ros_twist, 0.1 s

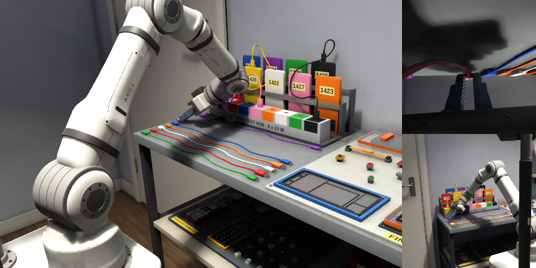R 567 277 800, -26 77 -58, -95 -31 1, 11. Base. Camera -181 -621 1152, 63 70 -34, 72 -69 -7

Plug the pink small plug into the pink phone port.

twist: {linear: {x: 0.026, y: -0.072, z: 0.102}, angular: {x: -0.26, y: -0.28, z: 0.22}}
gripper: {position: 0.000}
cmd_vel: {linear: {x: 0.000, y: 0.000}, angular: {z: 0.00}}
